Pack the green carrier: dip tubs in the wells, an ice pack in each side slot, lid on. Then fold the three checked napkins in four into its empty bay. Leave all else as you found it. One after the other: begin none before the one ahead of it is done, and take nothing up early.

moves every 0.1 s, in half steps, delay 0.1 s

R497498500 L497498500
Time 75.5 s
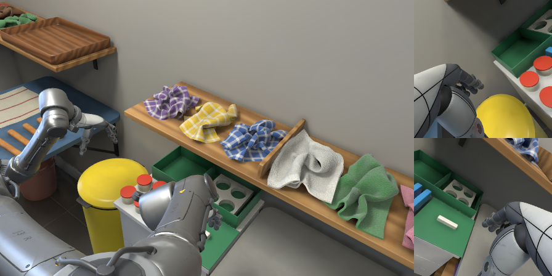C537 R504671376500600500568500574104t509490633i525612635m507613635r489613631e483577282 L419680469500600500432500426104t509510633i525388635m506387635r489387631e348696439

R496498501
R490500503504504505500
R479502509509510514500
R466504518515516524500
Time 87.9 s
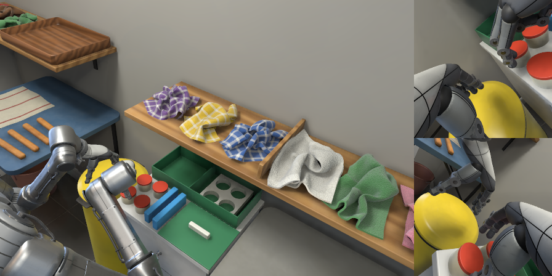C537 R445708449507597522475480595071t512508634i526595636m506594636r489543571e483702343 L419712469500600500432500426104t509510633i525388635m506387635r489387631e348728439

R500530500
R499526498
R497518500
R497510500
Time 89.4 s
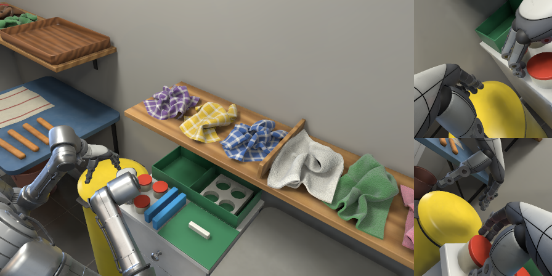C537 R445715449504597524474478594057t513514634i526587636m506586636r489543571e480705339 L419713469500600500432500426104t509510633i525388635m506387635r489387631e348728439

Rt501504500i500495500m500494500
Rt500499500i500495500m500500499
Ri500495500
Rt500501500i500499500m500498499
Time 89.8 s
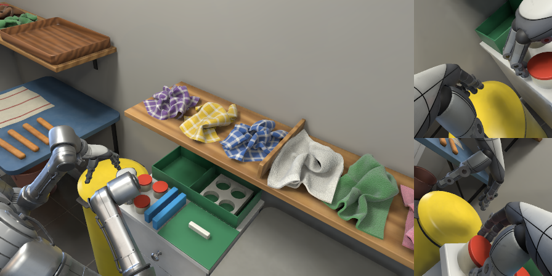C537 R445715449504597524474478594054t512513634i526582636m506584635r489543571e480705339 L419713469500600500432500426104t509510633i525388635m506387635r489387631e348728439

Rt501507500i500499500m500496500r500500499
Rt501512499i500497499m500494499r500500497
Rt501514499i499495499m500493499
Rt501512498r500500497
Rt501512498i499494499m500492498r500500497
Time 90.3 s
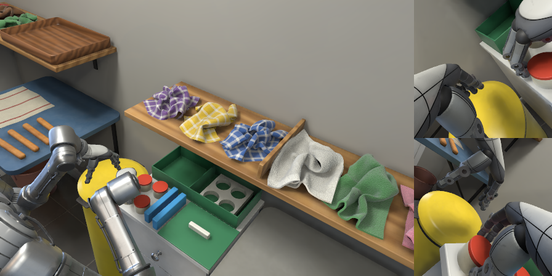C537 R445715449504597524474478594051t513516634i526582635m506583635r489543569e480705339 L419713469500600500432500426104t509510633i525388635m506387635r489387631e348728439

Rt501512498r500500497
Rt501512499r500500497
Rt501512499r500501497
R499496498t500512499r500501497
R499486498t500512499m500493499r500501497
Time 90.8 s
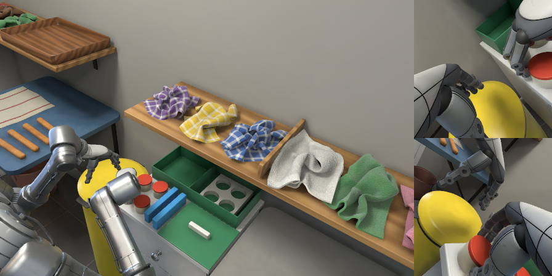C537 R445715449504597524474478594050t513515634i525581635m506582635r489544563e480705339 L419713469500600500432500426104t509510633i525388635m506387635r489387631e348728439

R497474500t500513499r500501498
R497450500t500513499
R502432499t500513499r500502499
R518430493502500499500t500513498
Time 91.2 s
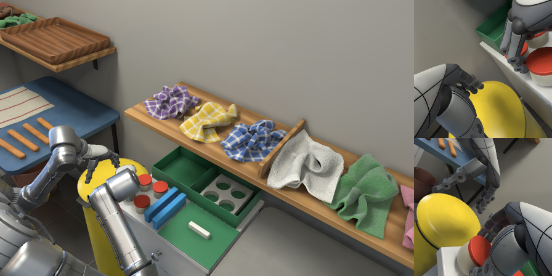C537 R446705449504597524474478594050t513515634i525581635m506582635r489546561e484700343 L419713469500600500432500426104t509510633i525388635m506387635r489387631e348728439

R535442487505500496500t500513498
R553464477506498495500t500513498
R565486472508500494500t500513498
R571496470508500494500t500512499
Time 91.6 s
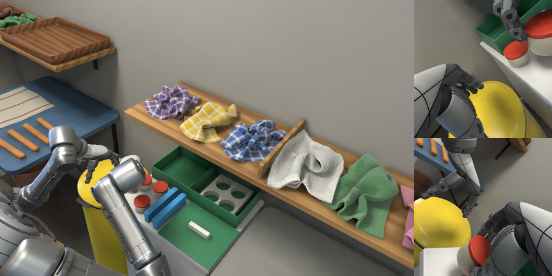C537 R454698446507596527473475593050t513515634i525581635m506582635r489547560e490693335 L419713469500600500432500426104t509510633i525388635m506387635r489387631e348728439

R571498470508500494500t500512499
R572498472508500494500t500513499
R571498473508500494500t500513498e501476435
R571496473508500494500t500513498
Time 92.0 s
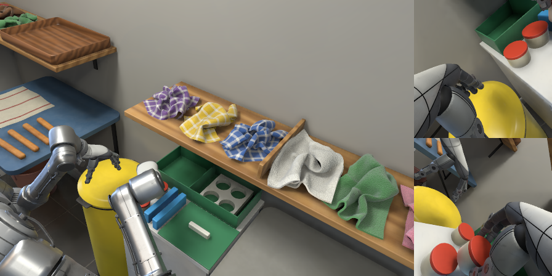C537 R470697440511594533472471591050t513515634i525581635m506582635r489547560e492687319 L419713469500600500432500426104t509510633i525388635m506387635r489387631e348728439

R570498471508500494500t500513498
R570498471508502494500t500513499
R572498472508502494500t500513499m500493498
R572496472508500494500t500513499
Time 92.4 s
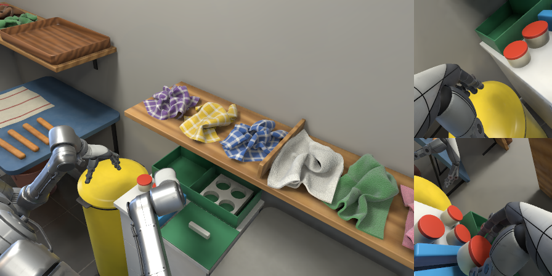C537 R486697434515591538471467590050t513515634i525581635m506582635r489547560e492679307 L419713469500600500432500426104t509510633i525388635m506387635r489387631e348728439

R570496471508500494500t500513498
R570496471509500492500t500513498
R571498473508500494500t500513499i500496500
R572498480508502494500t500513499
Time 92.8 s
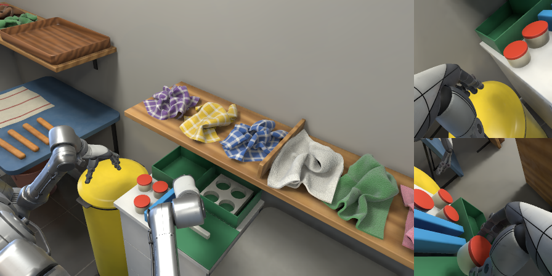C537 R502697428519588544469463587050t513515634i525581635m506582635r489547560e492670298 L419713469500600500432500426104t509510633i525388635m506387635r489387631e348728439

R572498490508502494500t500513499
R569498511506500495500t500513498
R563496533t500513498
R559496547502500499500t500513498
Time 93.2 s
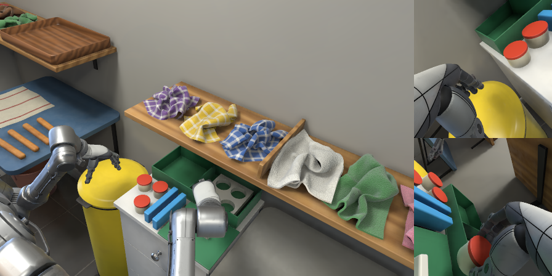C537 R517697429521585548468459585050t513515634i526581635m506582635r489547560e495665300 L419712469500600500432500426104t509510633i525388635m506387635r489387631e348728439

R556496550502500496500t500513498
R555498551t500513498
R553500552t500513498
R551506556498502501500t500513498
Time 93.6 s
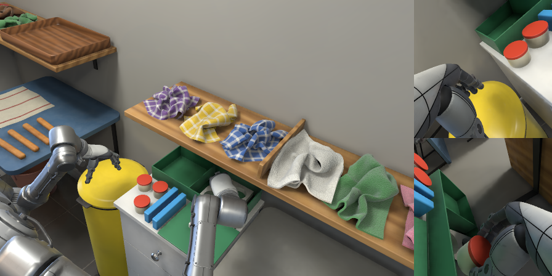C537 R532697441522584549467459585050t513515634i526581636m506582635r489547560e500667314 L419713469500600500432500426104t509510633i525388635m506387635r489387631e348728439

R547512560497502503500t500513499
R544518560493502504500t500513499
R540524558489500506500t500513499
R528526544486500509500t500513498
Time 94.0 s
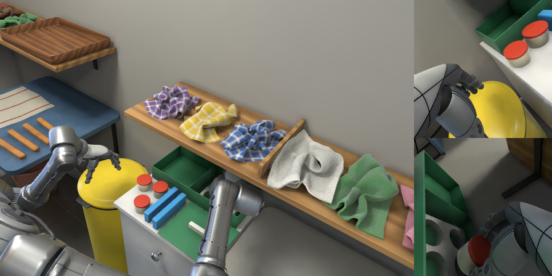C537 R541701452520587546468461587050t513515634i526581636m506582635r489547560e502669331 L419713469500600500432500426104t509510633i525388635m506387635r489387631e348728439

R517524530485500510500t500513498
R509516514486502509500t500513498
R504508507491502505500t500513498
R500502503t500513499
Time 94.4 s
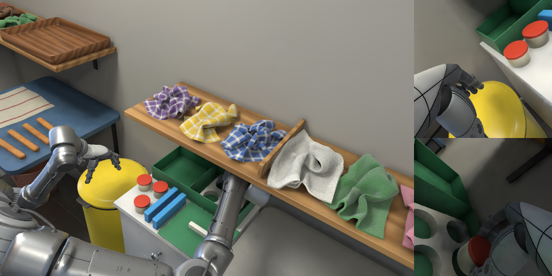C537 R545706457513592538471467590050t513515634i526581636m506582635r489547560e503668341 L419713469500600500432500426104t509510633i525388635m506387635r489387631e348728439

R497500500497500500500t500513499
Rt500513499
R497496500t500513498
Rt500513498
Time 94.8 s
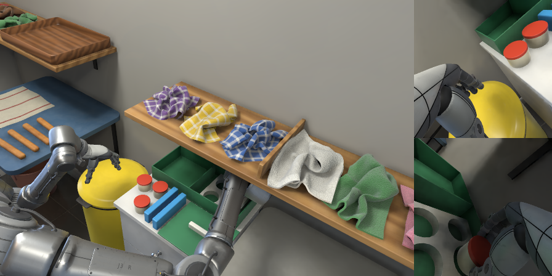C537 R545707457513592536471469591050t513515634i526581636m506582635r489547560e503668342 L419713469500600500432500426104t509510633i525388635m506387635r489387631e348728439

Rt500513498
Rt500513498
R498500501498500501500t500513499
R500504503495500504500t500513499
R499508506492500506500t500513499
R501510504489500509500t500513498
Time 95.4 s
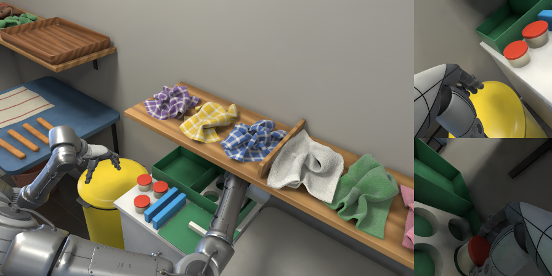C537 R545708458511594533472471591050t513515634i526581636m506582635r489547560e504668345 L419713469500600500432500426104t509510633i525388635m506387635r489387631e348728439

R501512504488500507500t500513498
R501512504489500506500t500513498
R500514503491500505500t500513498
R498508501495500504500t500513499
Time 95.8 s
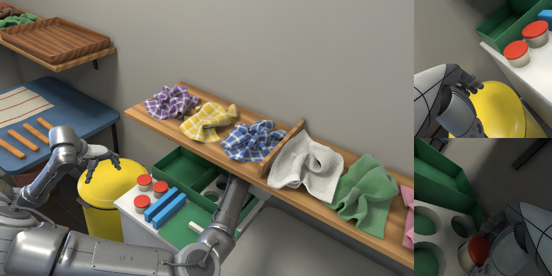C537 R546711458506596526473476593050t513515634i526581636m506582635r489547560e504667350 L419713469500600500432500426104t509510633i525388635m506387635r489387631e348728439

R497506500497500503500t500512499
R497504500t500512499
Rt499512499
Rt499512499
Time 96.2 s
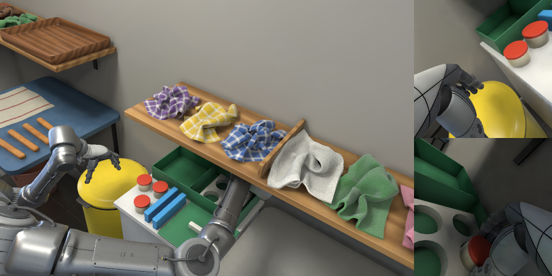C537 R545712459504597524473478594050t513516634i526581636m506582635r489547560e503666352 L419712469500600500432500426104t509510633i525388635m506387635r489387631e348728439

Rt499512499
Rt499512499
Rt500506500i500497500m500496499
Rt500500499i500499500m500499500
Rt500499500i500501500m500501500
Rt500499500
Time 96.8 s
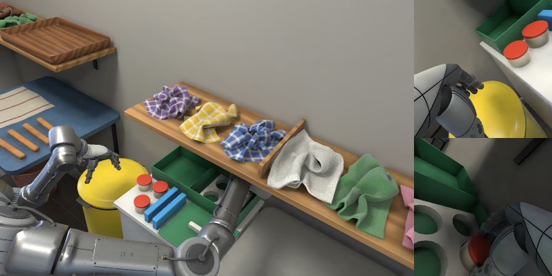C537 R545712459504597524474478594053t513515634i526583636m507584636r489547560e504666352 L419713469500600500432500426104t509510633i525388635m506387635r489387631e348728439

Ri500501500m500501500
Rt500498500i500501500
Rt499494500i500504500m500504500
Rt499493500
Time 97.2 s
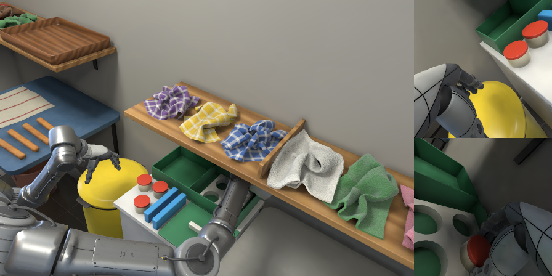C537 R546712459504597524474478594054t513515634i526585636m507585636r489547560e504666352 L419713469500600500432500426104t509510633i525388635m506387635r489387631e348728439

Rt499493500m500504499
Rt499492500
Rt499492500
Rt499491500
Rm499502501
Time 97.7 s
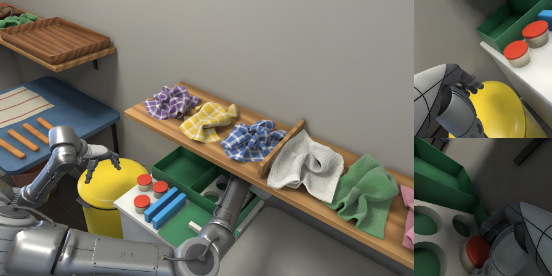C537 R545712459504597524473477594059t512513634i526587636m507588635r489547560e504666352 L419713469500600500432500426104t509510633i525388635m506387635r489387631e348728439

Rt499491500
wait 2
Rt499492500m500502501
Rt499492500
hold
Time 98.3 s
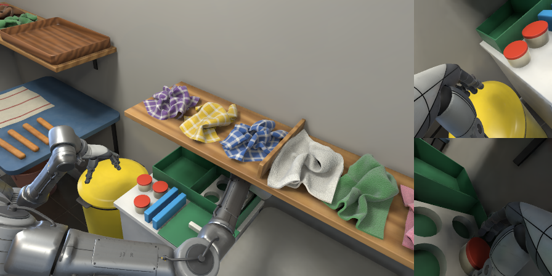C537 R545712459504597525473477594061t512510634i526587636m507587636r489547560e503666352 L419713469500600500432500426104t509510633i525388635m506387635r489387631e348728439

Rt499492500
hold
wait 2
R499494496503500497500t500501500i499501500m500502500r500497511
R498482491508500494500t500502500i499498500m500498500
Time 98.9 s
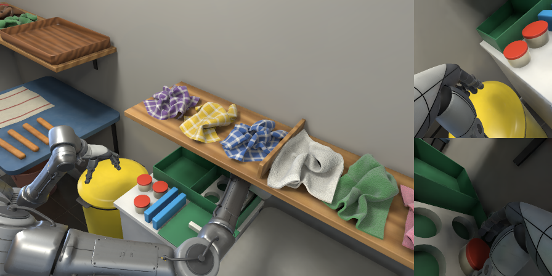C537 R546711458506596526473477593063t512509634i526588636m507588636r489544567e504666351 L419713469500600500432500426104t509510633i525388635m506387635r489387631e348728439

R496468488517500489500t500508500m500497499r500498506
R492458484523500484500t500512499i500495499m500495498r500500497
R480458472524500483500t500501500i500503500m500503500r500500501
R469462458524500483500
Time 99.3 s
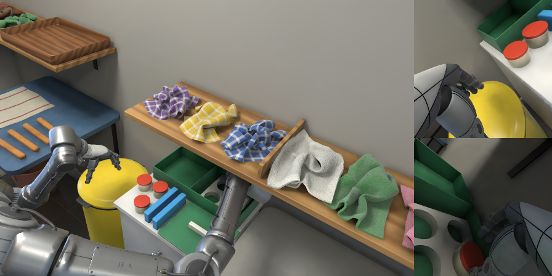C537 R544704455515591538470467590051t513518634i525585635m507585634r489543568e503668339 L419712469500600500432500426104t509510633i525388635m506387635r489387631e348728439

R454470444521500485500i500504500
R444476435515500490500e485500399
R437484435e485490409
R434492438
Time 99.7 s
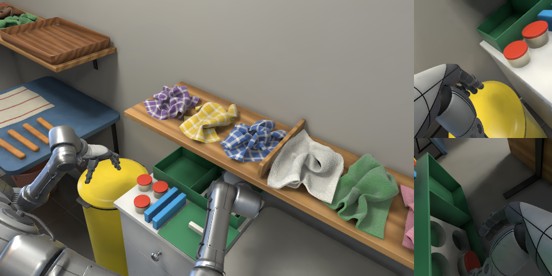C537 R534699443522585548468460586060t512513634i525589635m507589635r489544571e500668317 L419712469500600500432500426104t509510633i525388635m506387635r489387631e348728439

R432498439498500504500
R432500439495500504500
R431500440495498504500
R430498446495498504500
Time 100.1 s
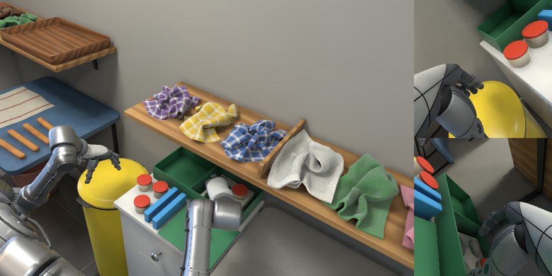C537 R519699429521586546468461587060t512513634i525589635m507589635r489544571e496665302 L419713469500600500432500426104t509510633i525388635m506387635r489387631e348728439

R426500475494500505500
R422500509492500506500
R421500536492500506500
R424500549492500506500
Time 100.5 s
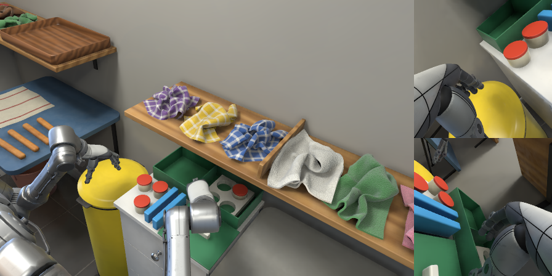C537 R505699430518589542470464588060t512513634i525589635m507589635r489544571e494669301 L419713469500600500432500426104t509510633i525388635m506387635r489387631e348728439

R427498552492500506500
R427498552492498506500
R427500552492498506500
R426500555492500506500
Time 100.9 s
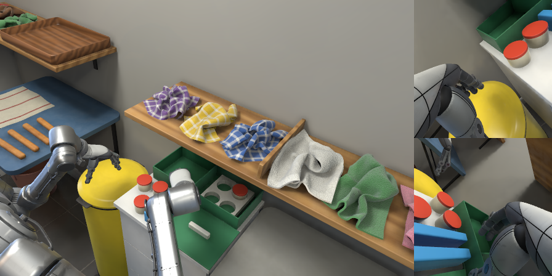C537 R490700441513592537471468590060t512513634i525589635m507589635r489544571e495679315 L419713469500600500432500426104t509510633i525388635m506387635r489387631e348728439

R426498555492500506500
R428498554492500506500
R427498552491500505500
R427500552491500505500
